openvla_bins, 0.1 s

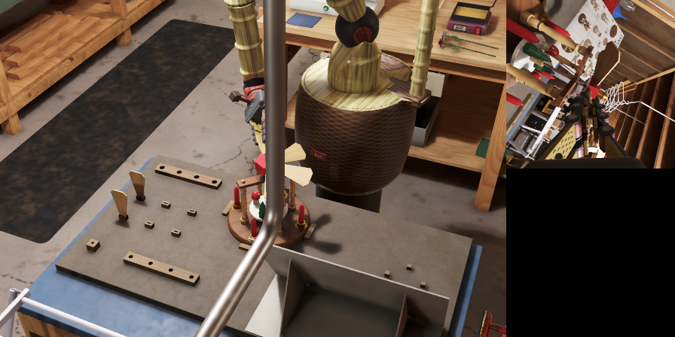R 30 -75 1736, 7 64 -76, 51 -68 -53, 2. Base. Camera 1245, -3 -78 -62

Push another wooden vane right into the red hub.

133 128 128 129 138 136 0 128 128 128
